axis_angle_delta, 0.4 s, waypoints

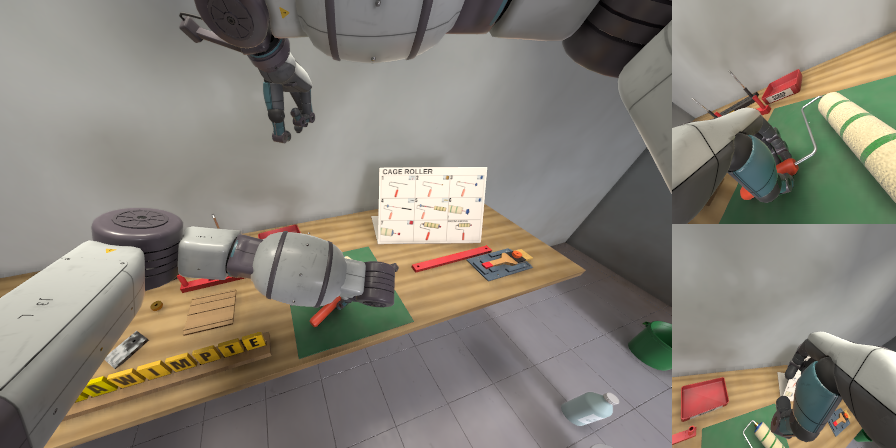R 729 17 1294, 9 0 -100, 86 -51 8, 18, tips 24 31 134, 26 85 135, 9 55 93. L 604 -57 835, 6 6 -100, -72 -68 -9, 20, tips 19 -36 153, 31 -75 154, 7 -77 154. Base. Camera 204 -11 1451, 78 -10 -62, -13 -99 0

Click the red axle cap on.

right position: 0.0 0.0 0.0; thumb: 0.0 0.0 0.0; index: 0.0 0.0 0.0; middle: 0.0 0.0 0.0
left position: 0.0 0.0 0.1; rotation: 0.70 -0.09 -0.71 0.7; gripper: 0.5; thumb: 0.4 -3.1 -1.1; index: -0.2 2.0 -0.7; middle: 0.0 1.2 -0.6
base: 0.0 0.0 0.0
